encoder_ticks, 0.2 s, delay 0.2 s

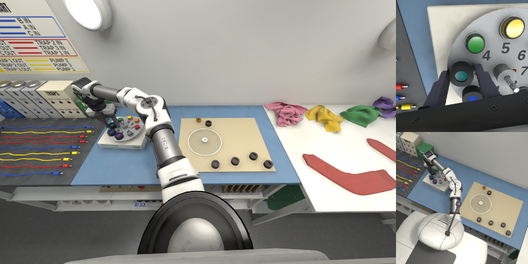R joints -15 93 -95 51 -84 88 -120, 753 444 77, 0 -1 -100, 12 -99 1, 44. Torso joints 632. Base. Head -2 50. Camera 247 -2 599, 64 -2 -76, -3 -100 0
1873,3109,964,2634,1089,3053,678,44,632,0,0,2048,2026,2615

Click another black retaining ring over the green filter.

1894,3153,985,2655,1110,3094,680,44,632,0,0,2048,2027,2615
